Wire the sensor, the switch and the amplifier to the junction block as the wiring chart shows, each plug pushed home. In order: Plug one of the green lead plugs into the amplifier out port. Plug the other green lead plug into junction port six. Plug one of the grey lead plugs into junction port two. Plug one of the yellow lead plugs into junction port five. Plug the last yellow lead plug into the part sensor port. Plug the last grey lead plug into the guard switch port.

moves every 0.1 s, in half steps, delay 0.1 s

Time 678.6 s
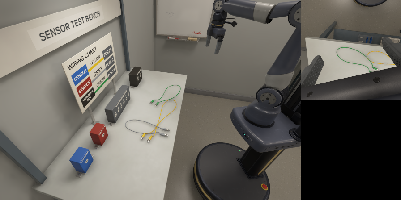C540 R593597474499600500515500401110e650536411

hold
B503502496
B512507486
B523514472
B534519460
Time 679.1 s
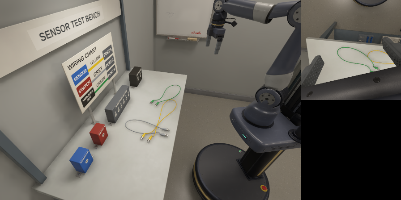C540 R592597474499600500511500401110e646536408

B543524450
B550527441
B553529437
B554529436
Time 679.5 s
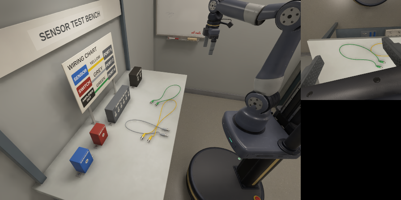C540 R586597472499600500496500400110e632536401

B552528438
B547525444
B539522453
B530517464
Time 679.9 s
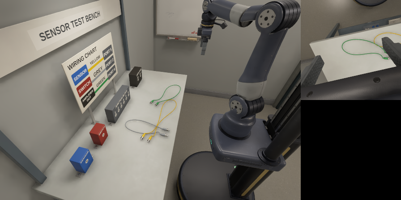C540 R578597473500600501478500402110e611536394

B519511477
hold
hold
hold
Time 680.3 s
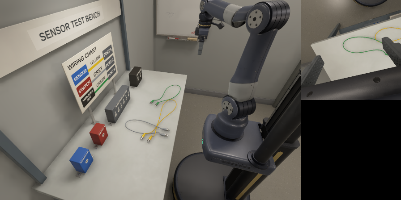C540 R576597473500600501473500404110e602536392

hold
hold
E507498
E524493
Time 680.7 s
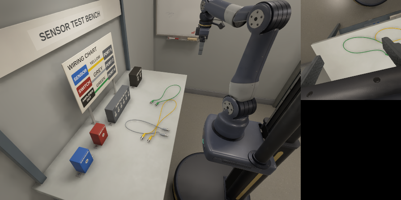C540 R576597473499600501473500404110e602536392

E540488
E542488
hold
hold
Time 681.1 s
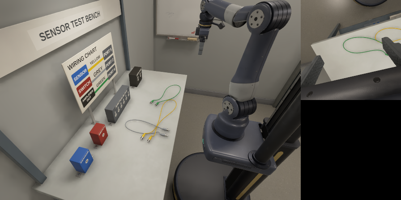C540 R576597473499600501473500404110e602536392

hold
hold
hold
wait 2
R495502485501500502492
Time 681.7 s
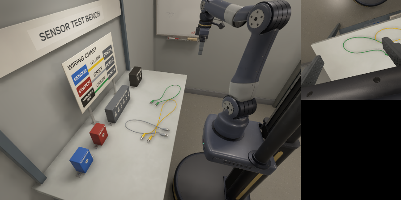C540 R576597473499600501473500404110e602536392

R487504468502498504485
R476504445501496506500
R466508423502496508489
R462510410502496508500
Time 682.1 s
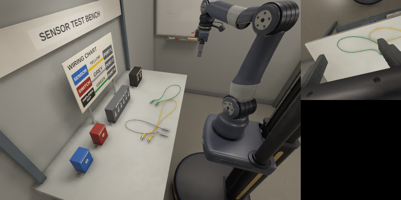C540 R571599462495600502475500403087e605536382

R460510406501496511492
R458510407501496511500
R458510405501496511493
R458510405501496511500
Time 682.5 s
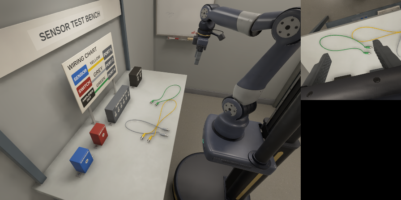C540 R563601443489599503477500403075e612537371

R458510407501496511492
R458510407501496511500
R458510407501494511492
R458510407501494511500
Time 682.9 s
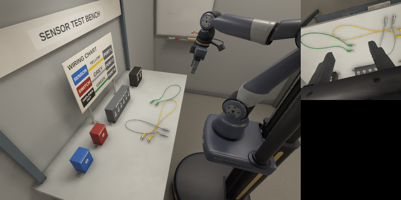C540 R553603420480598504481500402056e629541363

R458510407501496511493
R458510405501496511500
R456510406501496511492
R457508408501496511500
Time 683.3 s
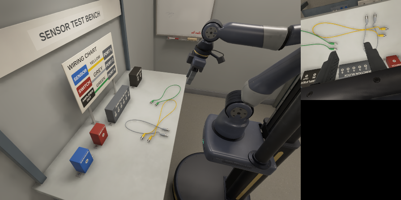C540 R544606399473596505484500401041e641544373

R456508406499494512493
R456510406499494512500
R455510404501496513496
R457508408501496511500
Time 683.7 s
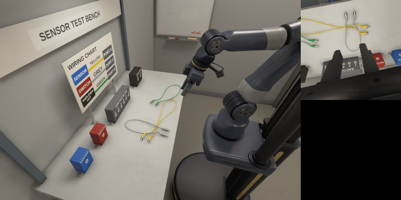C540 R536608381466594505487500401030e640543385

R461508417500496509500
R468506438500496509500
R479504459
R489500481499498503500
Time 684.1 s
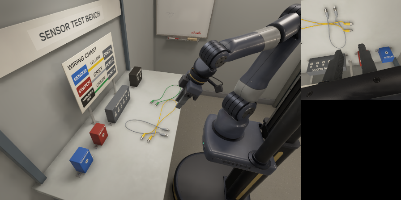C540 R529609364460592505490500401030e629539393

hold
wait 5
R499500503
hold
R501500502
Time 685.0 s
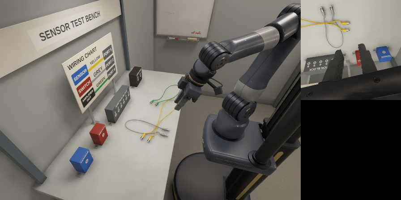C540 R528609363460591504490500400030e628539393

hold
R500500504
R497506512500496500500
R493512523500492500500
R488524541499486498500
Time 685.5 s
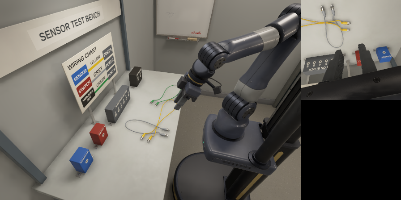C540 R527611366459591503493500400030e629539392

R484536560499478498500
R478544576501470497500
R477550584501468497500
R476554589499466498500
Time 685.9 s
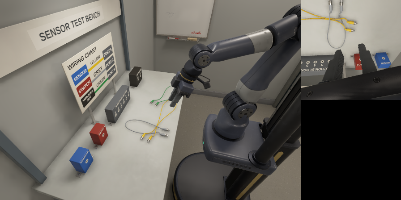C540 R523620381461592495513500401030e625538383

R475554592500466500500
R475552592502466499500
R475552589502466499500
R475554592502466499500
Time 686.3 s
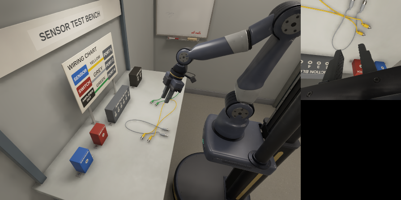C540 R518630399464592486536500407030e612536381

R475552592502466499500
R476552591503464496500
R477552588504466498500
R476554591502466499500
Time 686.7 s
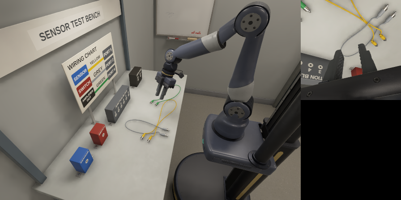C540 R512644421471593478561500421030e586539396

R476554591502466499500
R476552591502466499500
R477550588502468499500
R482546579504472498500
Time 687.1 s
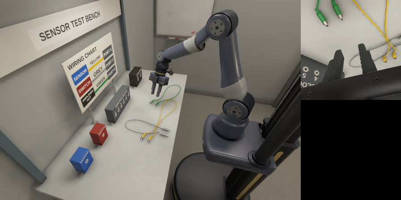C540 R506655441479593471579500439030e570549414

R484540569504474498500
R487526548502482499500
R494516529501490502500
R499506512
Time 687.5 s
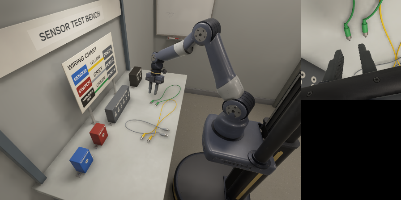C540 R504662452484594470587499451030e563556423

R501502502
R500498500502500499500
hold
R501498497500500500500
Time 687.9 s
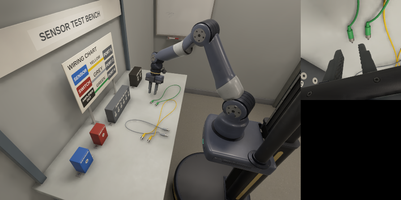C540 R503662453484594470588500452030e563557424

R501502497
R500514496500504500500
R499532494500508500500
R498550490500514500500
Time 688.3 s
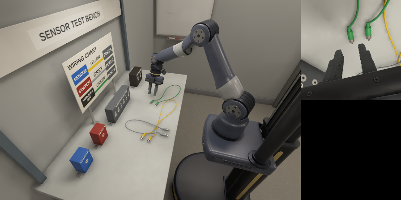C540 R503666452483594471586500449030e562558424

R495560489500516500500
R496554491500510500500
R500542496500504500500
R502528499501502502500
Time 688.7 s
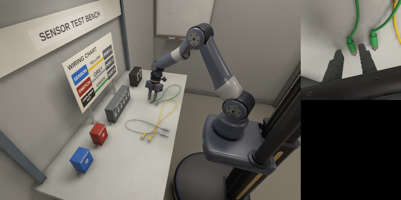C540 R502677451481594472582499443030e558562426

R502514499
R502508499500500500470
hold
hold
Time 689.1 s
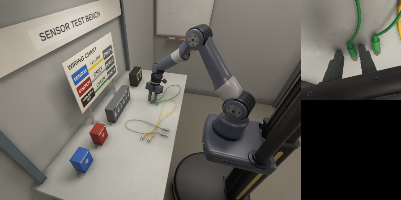C540 R502679451480594472582501442025e557563427

hold
hold
hold
hold
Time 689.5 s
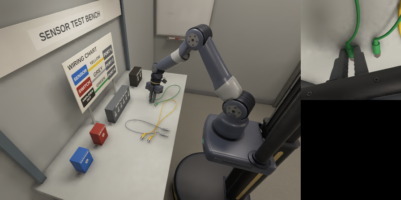C540 R502679451480594472582501442013e557563428

hold
hold
hold
hold
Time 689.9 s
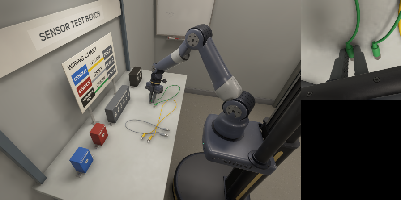C540 R502679451480594472582501442013e557563428

hold
hold
hold
hold
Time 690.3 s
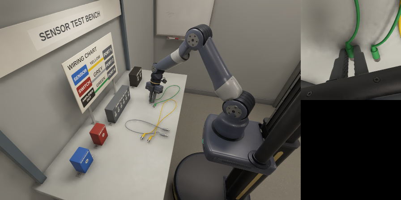C540 R502679451480594472582501442013e557563428

hold
hold
hold
R503500496
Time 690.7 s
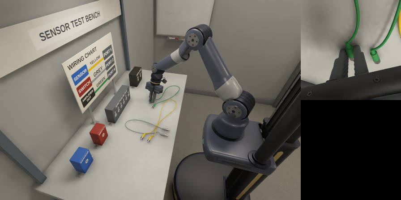C540 R502679451480594472582501442013e557563428

R504490498
R503474505500506500500
R500458518502512499500
R497454537502522499500
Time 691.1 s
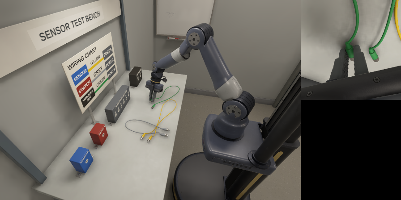C540 R502674452479594473579500439013e559561426

R495454555502534499500
R493464574499546498500
R492474590501556497500
R492488596501558497500
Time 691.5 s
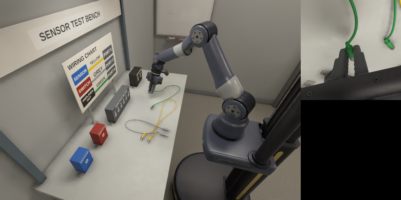C540 R500667466474594480559499419013e562560428

R493494598502558499500
R492498601504560498500
R491500599503558496500
R492500596501556497500
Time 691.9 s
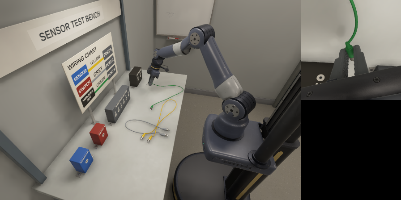C540 R498666491470595495513499401013e562567437

R492500592501554497500
R487504581502548499500
R479506563502536499500
R475508541502522499500
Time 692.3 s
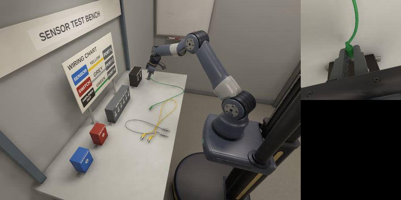C540 R496666507471596505480499402013e560574442

R475510523502510499500
R480508509
R486504504
hold
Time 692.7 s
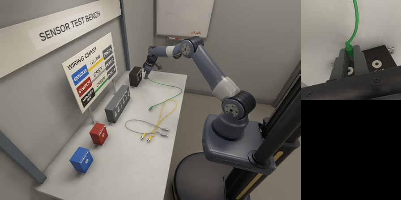C540 R490669512472596508473500404013e556582446

hold
hold
hold
hold
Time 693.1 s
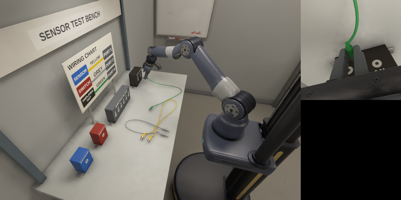C540 R490669512472596508473500404013e556582446

R505498496
hold
hold
hold
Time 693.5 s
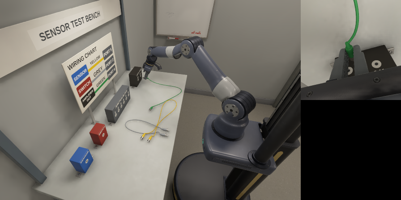C540 R491669512472596508473500404013e556581445

hold
hold
hold
hold
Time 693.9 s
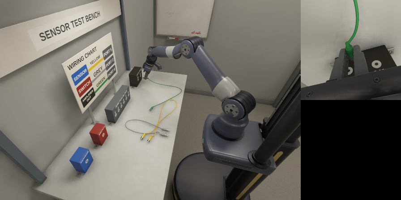C540 R491669512472596508473500404013e556581445

hold
hold
hold
hold
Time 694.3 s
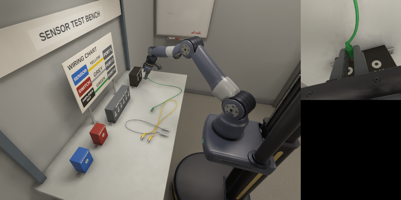C540 R491669512472596508473500404013e556581445

hold
hold
R497496512502500504500
R494494525503500505500
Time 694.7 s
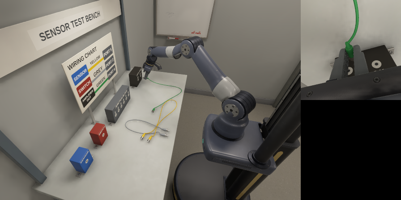C540 R490669512472596508473500404013e556581445

R492496526
R491496518
R490496511
R489498505
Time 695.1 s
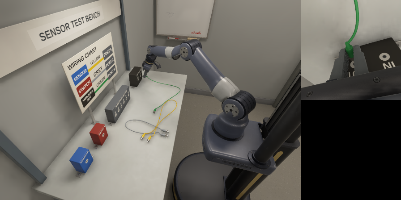C540 R488668517470595509473500404013e556586448

R486498502
R486498502
R486498502
R484500503
